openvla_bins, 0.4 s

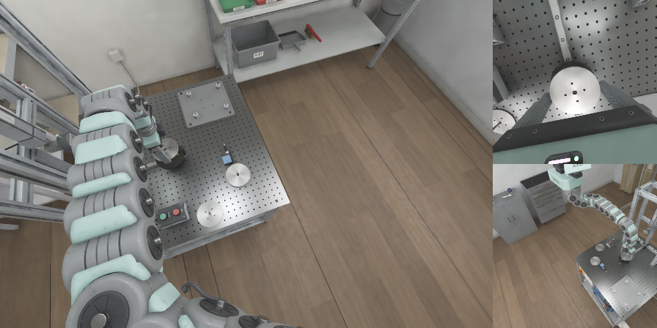R -327 -63 792, 0 37 93, -34 -87 35, 104. Base. Camera 1669, 0 -37 -93

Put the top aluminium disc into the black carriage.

128 128 128 128 128 128 213 126 128 128
